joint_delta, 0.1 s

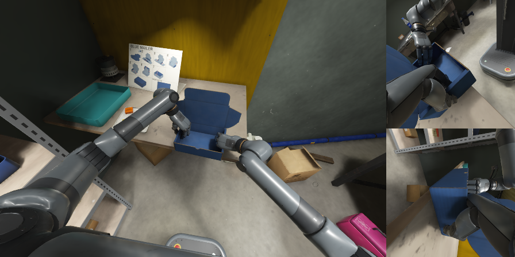R joints 10 36 -37 112 32 -35 -56, 577 -79 883, 74 1 -67, 5 100 6, 9, tips 17 31 124, 24 57 125, 6 56 125, -13 56 122. L joints 42 34 -34 83 78 -90 -68, 577 143 891, 4 14 -99, 27 95 15, 4, tips 17 -35 123, 24 -57 124, 6 -54 124, -13 -51 121. Torso joints 704. Base. Head 8 48. Camera 128 11 1457, 66 9 -74, 14 -99 0

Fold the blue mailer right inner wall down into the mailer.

R522495503472524506482498t500503499i500497500m500500499r500499499 L527484494450500501481496t503474490i499514494m500507496r500503499 B500500500
